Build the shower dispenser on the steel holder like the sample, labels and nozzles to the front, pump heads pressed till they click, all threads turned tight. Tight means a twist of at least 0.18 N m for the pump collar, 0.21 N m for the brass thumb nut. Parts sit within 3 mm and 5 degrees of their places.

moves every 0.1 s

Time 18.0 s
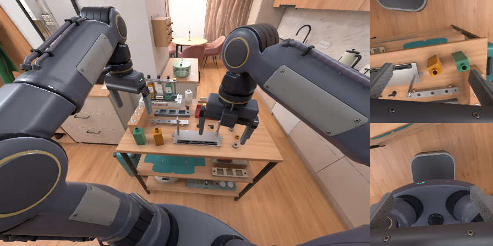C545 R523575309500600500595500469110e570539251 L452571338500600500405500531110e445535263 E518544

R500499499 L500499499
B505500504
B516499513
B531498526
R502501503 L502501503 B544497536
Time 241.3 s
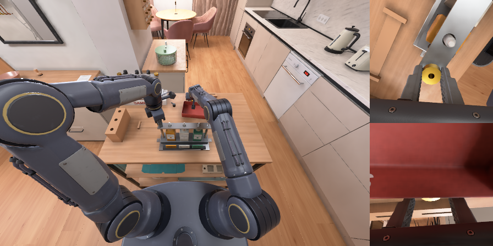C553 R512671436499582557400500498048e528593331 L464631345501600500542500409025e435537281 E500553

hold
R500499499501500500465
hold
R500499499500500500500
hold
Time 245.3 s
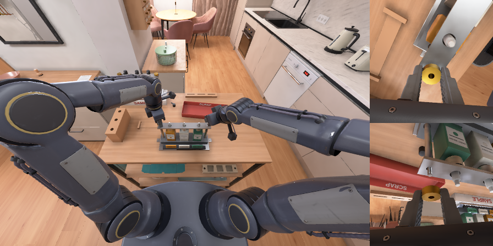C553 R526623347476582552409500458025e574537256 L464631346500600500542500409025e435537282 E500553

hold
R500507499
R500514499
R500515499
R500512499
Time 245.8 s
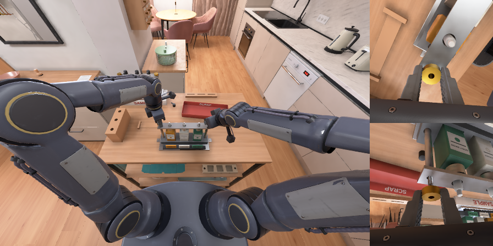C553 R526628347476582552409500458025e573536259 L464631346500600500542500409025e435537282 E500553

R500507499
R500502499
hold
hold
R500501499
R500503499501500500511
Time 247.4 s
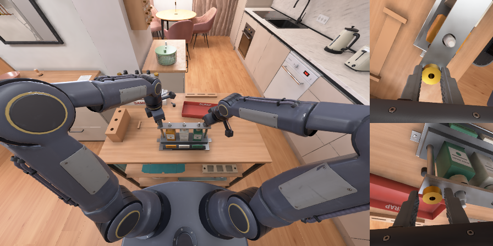C553 R526631347486594531409500458036e569537270 L464631346500600500542500409025e435537282 E500553

R500501496474500488500e485509543
R500500496479500490500e489511536
R501500497488500494500e494507521
hold
hold
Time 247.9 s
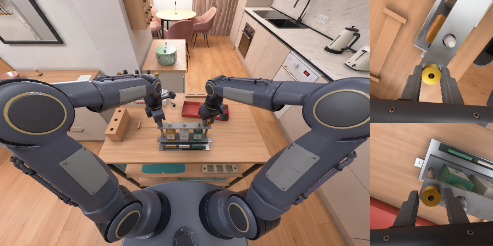C553 R526632346500600500409500458036e565540285 L464631346500600500542500409025e435537281 E500553

hold
R500499499 L500501499
R500499499500500500464 L500503499
L500503499
hold
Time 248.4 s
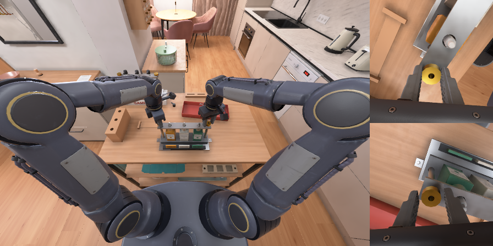C553 R527632346500600500409500458036e564540285 L464632346500600500542500409025e435537282 E500553

hold
hold
hold
R500500499500504500500 L499500499500504500500
R500500499500524500500 L499500499500523500500
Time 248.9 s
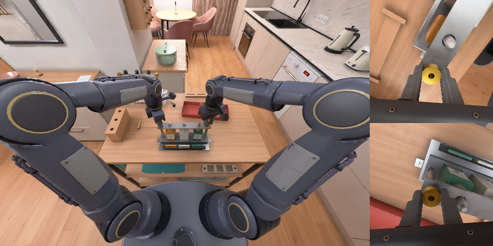C553 R527632346500600500408500460025e564540285 L464632346501600500540500408025e435537282 E500553

R500500499500546500500 L499500499501544500500
R500500499500556500500 L499500499501554500500
R500500499500558500500 L499500499500556500500
R500500499500559500500 L499500499500557500500
R500500499500558500500 L499500499501557500500e489504505
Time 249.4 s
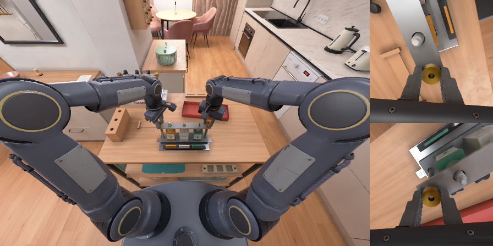C553 R527632346500600500417500555025e561539284 L464632346501600500448500415025e431539283 E500553

R500500499500557500500 L499500499501555500500
R499500499501559500500 L499500499501557500500
R499500499501557500500e488497496 L499500499501556500500
R499500499500557500500 L499500499501556500500
R499500499500559500500 L499500499501557500500
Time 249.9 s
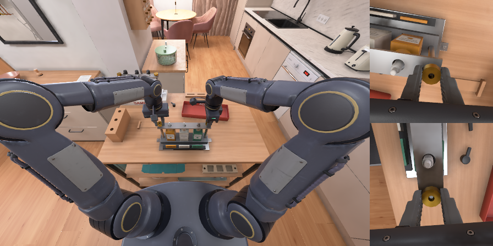C553 R527632346500600500510500600025e555537282 L464632346500600500400500504025e426541285 E500553

R499500499501558500500 L499500499500556500500
R500500500501558500500 L500500499500557500500
R500500500501558500500 L500500499501557500500
R500500500501558500500e485498496 L499500499500556500500
R499500500501557500500 L499500499500555500500
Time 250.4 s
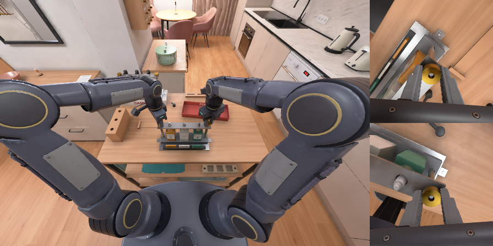C553 R527632346500600500593500538025e549536280 L464632346500600500454500589025e422542287 E500553

R500500500501559500500 L499500499500557500500
R500500500501559500500 L499500499500556500500
R500500500501558500500 L499500499500556500500
R500500500501557500500e481500496 L499500499500555500500
R500500500501559500500 L499500499500557500500
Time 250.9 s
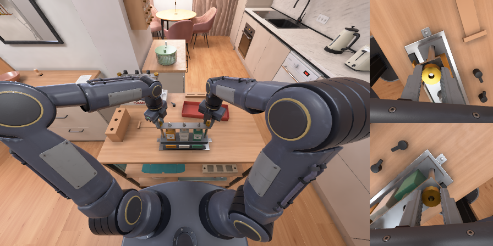C553 R527632346500600500575500434025e541536278 L464632346500600500555500583025e418545289 E500553

R500500500501557500500 L499500499500556500500
R500500500500557500500 L499500499500556500500e488508507
R500500500500558500500 L499500499500556500500
R500500499501558500500e472504496 L499500499500556500500
R500500499501553500500 L499500499500552500500
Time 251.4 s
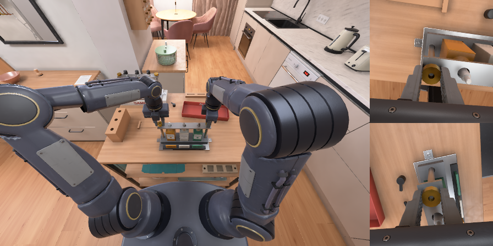C553 R527632346500600500477500403025e528537276 L464632346500600500600500493025e412549292 E500553

R500500499500534500500 L499500499500533500500
R500500499500512500500 L499500499500511500500
hold
hold
L500499499500500500500
hold
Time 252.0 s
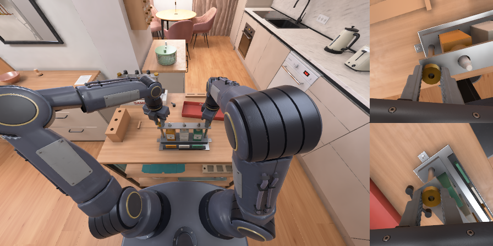C553 R527632346500600500449500414025e524538276 L464632346500600500593500464025e411550293 E500553

hold
hold
L500499499500500500500
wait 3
R500500499501500500511 L500499499500500500511
hold
R500500499500500500500
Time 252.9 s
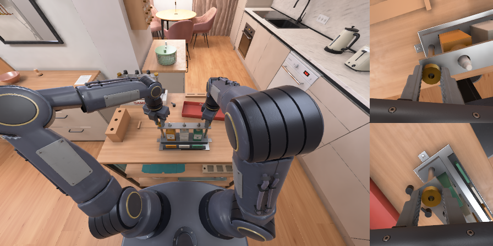C553 R527632346500600500449500414036e524538275 L464632346500600500593500463025e411550293 E500553

hold
hold
hold
hold
R501499499500485500500 L501500499500484500500
R501499499500461500500 L500500499500460500500
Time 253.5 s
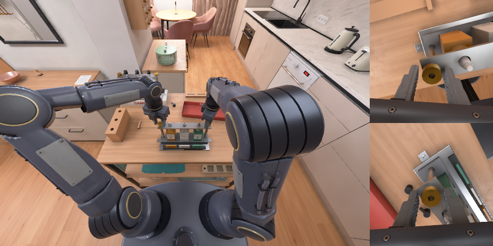C553 R527632346500600500456500410036e526538275 L464632346500600500596500472036e412550293 E500553

R501499499500447500500 L500500499500446500500
R501500499500443500500 L501500499500443500500
R500500499501442500500 L501499499500443500500
R500499499501443500500 L500499499500443500500
R501499499500443500500 L500499499500442500500
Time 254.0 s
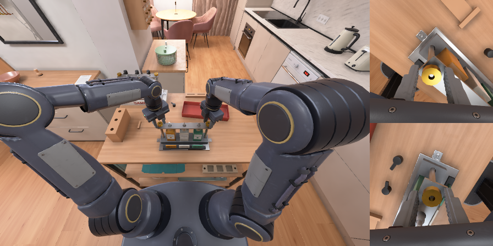C553 R526632346500600501557501418036e539536277 L464632346501600500571500570036e417546290 E500553

R501499499500443500500 L500499499500443500500
R500499499500443500500 L500499499500443500500
R500499499500443499500e511501504 L501499498500443500500
R500500499500442499500 L501499498499442500500
R500500499500442500500 L500499499499442500500
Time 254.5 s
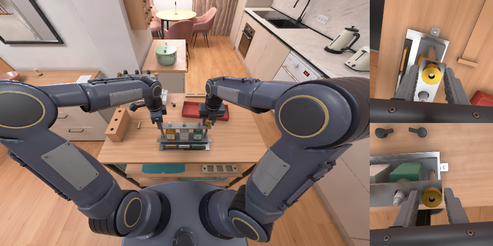C553 R527632346500600500599500513036e548536280 L464632346501600500470500595036e422543287 E500553

R501500499500444500500 L500499500500443500500
R500499499500444500500 L500499499500443500500
R500499498500443500500 L500500498500443500500
R500499499500441500500 L500500499500442500500
R500500499500442500500 L501499499500442500500
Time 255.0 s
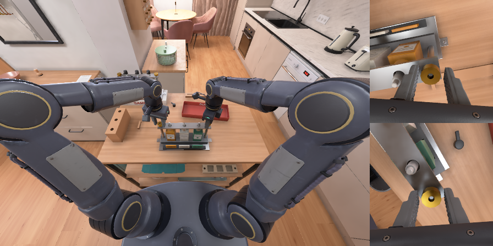C553 R527632346500600500535500594036e555537282 L464632346500600500402500519036e426541285 E500553

R500500499500442500500e507502503 L500499499500442500500
R500499499501444500500 L500499499500444500500
R500499499501442500500 L500499499500442500500
R500499499500443500500 L501499499500442500500
R500500499500442499500 L500500499500442500500
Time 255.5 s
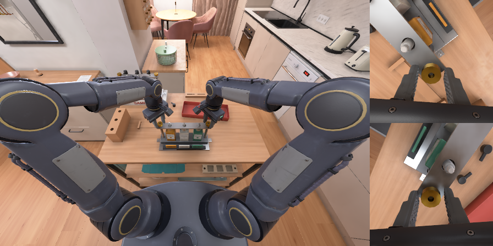C553 R527632346500600500433500574036e560539283 L464632346500600500439500421036e431539284 E500553

R500500499500442500500 L500500499500443499500
R500499498500442500464 L500499499500443499464e505499499
R500499499501458500500 L500499498500457500500
R500499499501481500500 L500499498500480500500
R500499499500495500500
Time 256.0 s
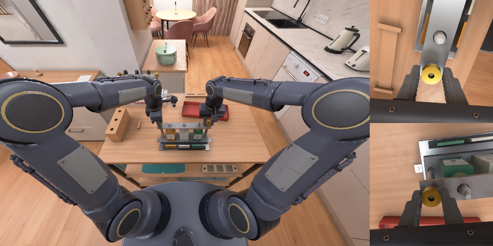C553 R527632346500600501400500502027e564540285 L464632346500600500516500401027e433538282 E500553

L499500499
hold
hold
R500499499500516500500 L499500499500513500500
R500499499500540500500 L499500499500534500500
R500499499500554500500e489496497 L499500499500547500500
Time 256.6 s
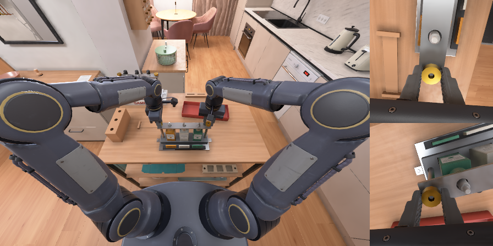C553 R527632346500600500404500529027e562540284 L464632346501600500492500400027e432538283 E500553

R500499499500558500500 L499500499500551500500
R499499499500559500500 L499500499500552500500
R499499499500559500500 L499500499500552500500
R499499499500558501500 L499500499501552500500
R499499499500558500500 L499500499501551500500
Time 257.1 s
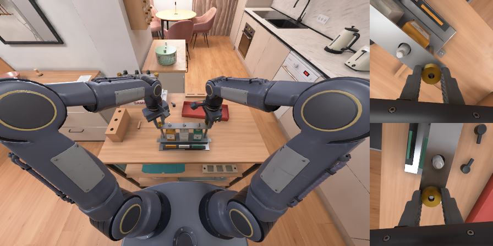C553 R527632346500600500482500598027e557538283 L464632346501600500414500450027e428540284 E500553

R499500499500559500500 L499500499500552500500
R499500499501558500500e487498496 L499500499500551500500
R499500500500559500500 L499500499501551500500
R499500500500559500500 L499500499501551500500
R499500500501559500500 L500500499500552500500
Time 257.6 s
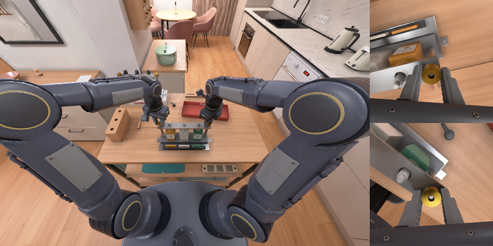C553 R527632346500600500580500560027e551537281 L464632346501600500410500543027e424541286 E500553

R499500500501559500500 L500500499500552500500
R500500500501559500500e484498496 L500500499500552500500
R500500500501558500500 L500500499500551500500
R500500500501558500500 L500500499501551500500
R500500500501559500500 L500500499501552500500
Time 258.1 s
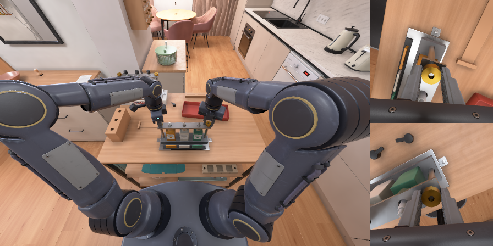C553 R527632346500600500589500454027e543536279 L464632346500600500486500599027e421543288 E500553

R500500500501558500500 L500500499501551500500
R500500500501558500500e477501496 L500500499501551500500
R500500500501559500500 L500500499501551500500
R500500500501558500500 L500500499501550500500e489507505
R500500500500558500500 L500500499501551500500
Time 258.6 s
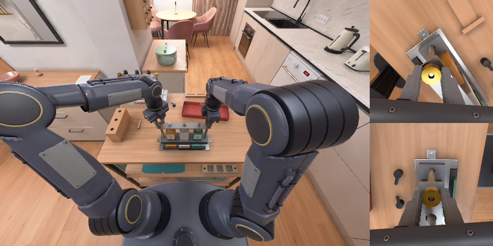C553 R527632346500600500499500400027e531537276 L464632346500600500573500568027e416546290 E500553

R500500499500558500500 L500500499500551500500
R500500499501560500500 L500500499500552500500
R500500499500559500500 L499500499500552499500
R500499499500543500500 L499500499500538500500
R500499499501520500500 L499500499500517500500
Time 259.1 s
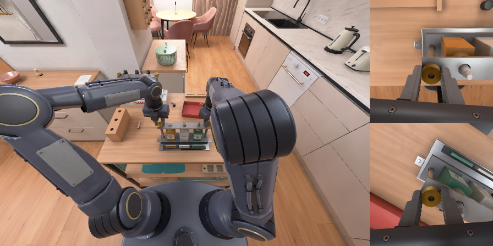C553 R527632346500600500414500449027e518540275 L464632346500600500599500486027e412549292 E500553

hold
hold
R500499499500499500510 L499500499500499500510
R500499499500499500509
hold
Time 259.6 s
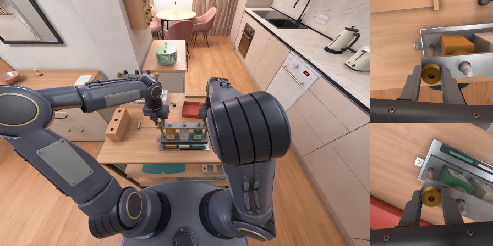C553 R527632346500600500412500452027e517540275 L464632346500600500598500482027e412549292 E500553

hold
hold
L501499499
R501500499500495500500 L501499499500495500500
R501500499500476500500 L501499499500474500500
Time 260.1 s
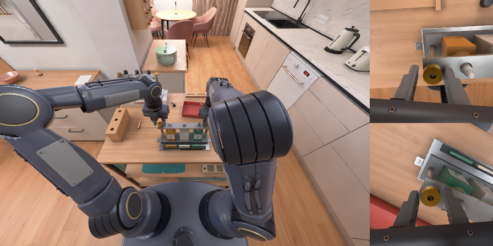C553 R527632346500600500416500445036e518540275 L464633346500600500600500491037e412549292 E500553

R501500499500458500500 L501499499500452500500
R501499499500450500500 L502499499500444500500
R501499499500448500500 L501499499500442500500
R500499499501448500500 L500499499500442500500
R500500499501448500500e519497503 L500499499500442500500
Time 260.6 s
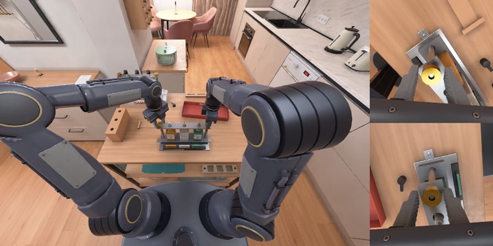C553 R527632346500600501496501400036e531537276 L464632346501600500557500582037e417545289 E500553

R501500498500449500500 L500499499500443500500
R500499498500449499500 L500500498500443500500
R500499499500448500500 L501500499500442500500
R500500499500448500500 L501499499500442500500
R501499499500448500500 L500499499499441500500
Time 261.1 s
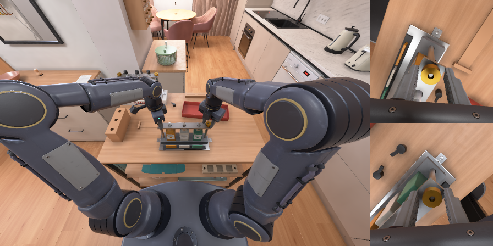C553 R526633346500600501581501442036e541536278 L464633346501600500452500588037e422543287 E500553

R501499499500449500500 L500499499499443500500
R500499499500449500500 L500499499500444500500
R500500499500449499500 L500499499500443500500
R500500499500448500500 L500500499500442500500
R500499499500449500500 L500500499500443500500
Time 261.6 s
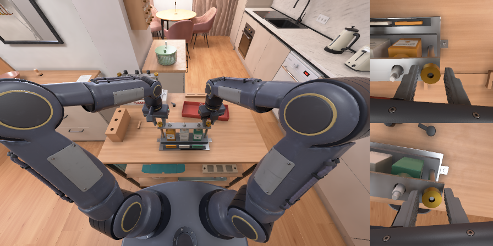C553 R527633346500600500594500535036e549536280 L464633346500600500400500499037e426540285 E500553

R500499499500448500500e508501502 L500499498500442500500
R500499498500449500500 L501499498500443500500
R500499499500448500500 L500500499500442500500
R500500499501448500500 L500500500500443500500
R500500499501448500500 L500499500500442500500
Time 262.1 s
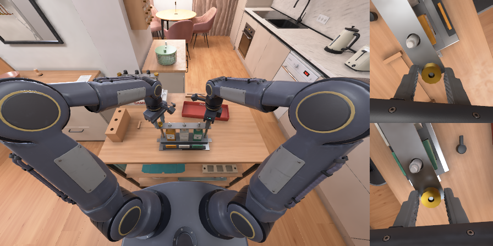C553 R526632346500600501523499597036e555537282 L464633346500600500454500411037e431539283 E500553

R500500499500449499500 L500499498500442500500
R500499499500448499500 L500499498500442500500e505499499
R500499499500452500464 L500500499500448499464
R500499499500471500500 L500500499500468500500
hold
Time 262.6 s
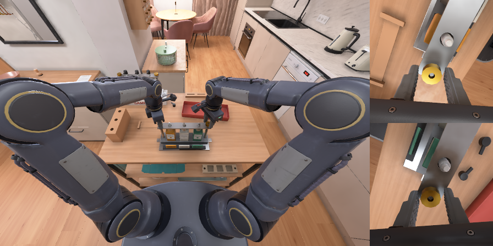C553 R526632346500600500452500588036e559539283 L464633346500600500534500406037e434538282 E500553

L500499499500499500500
hold
hold
R500500499500505500500 L500499499500506500500
R500500499500524501500 L500499499500527500500
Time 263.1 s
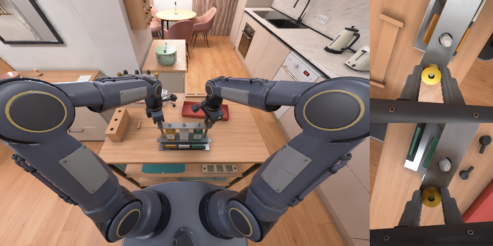C553 R527632346500600500459500591027e559539283 L464633346500600500525500403027e434538283 E500553

R500500499501543501500 L500499499500547500500
R500500499500551500500e488497497 L499499499500555500500
R500500499500553500500 L499499499500558500500
R500500499500553500500 L499499499500559500500
R500500499500553500500 L499499499500558500500
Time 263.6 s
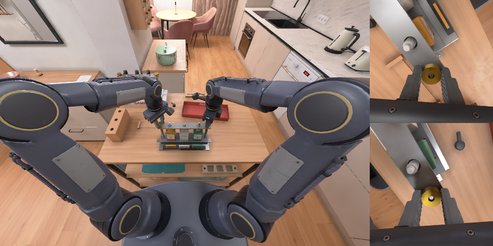C553 R527632346500600500551500586027e554537281 L464633346500600500429500430027e430539284 E500553

R500500499500553500500 L499499499500558500500
R500500499500553500500 L499499499500558500500
R500500499500553500500 L499499499500559500500
R500500499500551500500 L499499499500557500500
R500500499500552500500e484499497 L499499499500557500500
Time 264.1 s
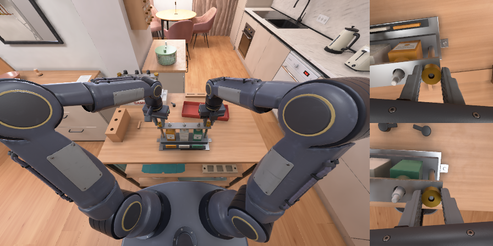C553 R527632346500600500600500505027e549536280 L464633346500600500405500531027e425541286 E500553

R500500499500552500500 L499499499500557500500
R500500499500553500500 L499499499500558500500
R500500499500552500500 L499499499500558500500
R500500499500551500500 L499499499500557500500
R500500499501552500500 L499499499500557500500
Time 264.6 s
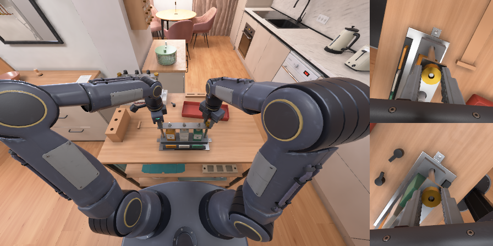C553 R527632346500600500559500419027e540536278 L464633346500600500483500599027e421543288 E500553

R500500499500552500500e478501497 L499499499500557500500
R500500499500553500500 L499499499500559500500
R500500499501552500500 L499499499500558500500
R500500499501553500500 L499499499500559500500
R500500499500552500500 L499499499500558500500
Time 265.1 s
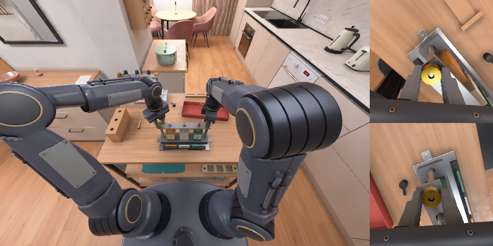C553 R527633345500600500464500407027e529537276 L464633346500600500580500559027e417546290 E500553

R500500499500552500500 L499499499500558500500e488509506
R500500499500552500500 L499499499500557500500
R500500499500548500500 L499499499500553500500
R500500499500529500500 L499499499501532500500
L499499499500510500500
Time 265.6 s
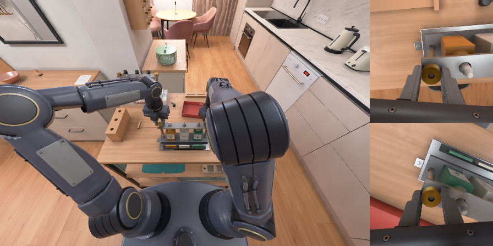C553 R527632346500600500410500456027e517540275 L464633346500600500598500482027e412549292 E500553

R500500499500501500500
hold
L500499499500500500500
hold
hold
hold
L500499499500500500500
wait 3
R500500499500500500510 L500499499500500500510
R500500499500500500509 L500499499500500500509
hold
hold
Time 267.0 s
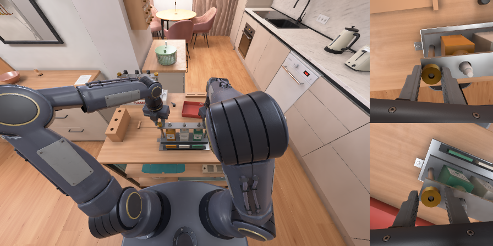C553 R527633346500600500410500456037e517540275 L464633346500600500598500481035e412549293 E500553

L501499499500499500500
R501499499500484500500 L501499499500482500500
R501499499500463500500 L500500499500458500500
R501499499501452500500 L500499499500446500500
R500499499501449500500 L501499499500443500500
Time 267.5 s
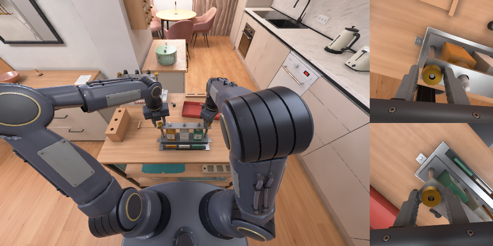C553 R527633346500600501439500421036e524538275 L464633346500600500595500532036e415547291 E500553

R500499499500448500500 L501499499500442500500
R500499500500448500500 L500499499500442500500
R501500499500449500500 L500499499500443500500
R501500498500448500500 L500499498500441500500
R501499499500449500500 L501500498500443500500
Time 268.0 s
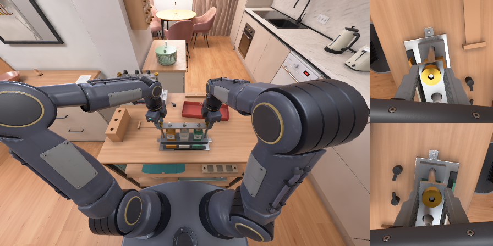C553 R527633346500600500531500405036e537536277 L464633346500600500516500599036e420544288 E500553

R500499499500447500500 L501500499500442500500
R500499499500448500500 L500499499500442500500
R500500499500450500500 L500499499500443500500
R500499499500448500500 L500499499500442500500
R501499499500449500500e510501503 L501499499500443500500
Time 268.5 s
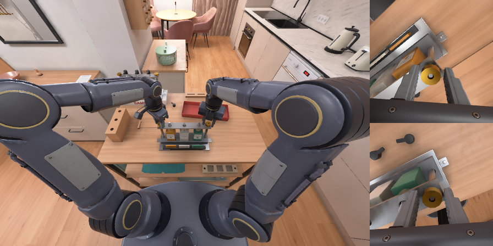C553 R527633346500600500596500473036e546536280 L464633346500600500420500560036e424541286 E500553

R500499499501448500500 L500499499500442500500
R500500498501448500500 L500499499500443500500
R500500498500448499500 L500499499500442500500
R500499499500449499500 L501500499500443499500
R500499500500448500500 L500500499500442499500
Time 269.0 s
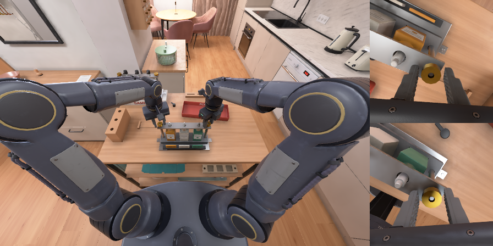C553 R526633346500600500575500566036e552537281 L464633346500600500410500456036e429539284 E500553

R501500499500449500500 L500499499499443500500
R500500499500449500500 L500499499499444500500
R500499499500448500500 L500500499500442500500
R500499499500448500500 L500500498500442500500e506498498
R500499499501450500464 L500499498500444500464
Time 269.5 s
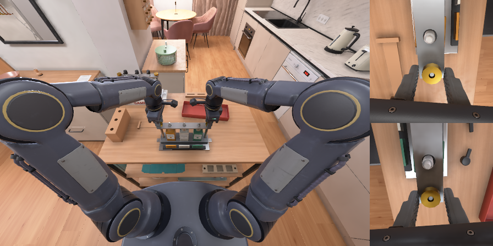C553 R527633346500600500487500599036e558538283 L464633346501600500498500400036e433538283 E500553

R500499499501464500500 L500499499500460500500
R500500498500485500500 L501499499500483500500
L500500499
hold
hold
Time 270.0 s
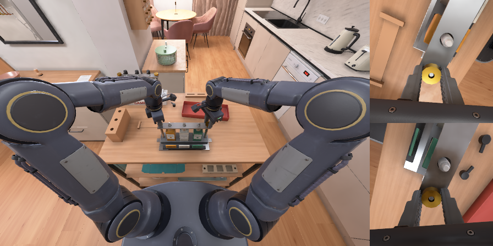C553 R527633346500600500456500590027e560539284 L464633346501600500534500406025e435538283 E500553

L500500499500501500500
R500499500500516500500 L500500499500518500500
R500499500500537500500e490497497 L500500499501541500500
R500499499500549500500 L500500499501554500500
R500499499500552500500 L500500499501558500500
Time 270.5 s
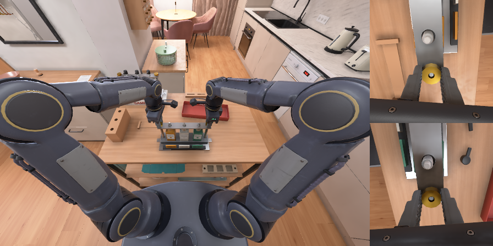C553 R527633346500600500510500600027e557538282 L464633346501600500473500404025e432538283 E500553

R500499499500553500500 L500500499501558500500
R500499499500552500500 L500500499501558500500
R500499499500552500500 L500500499501558500500
R500499499500551500500 L500500499501556500500
R500499499500552500500 L500500499501557500500
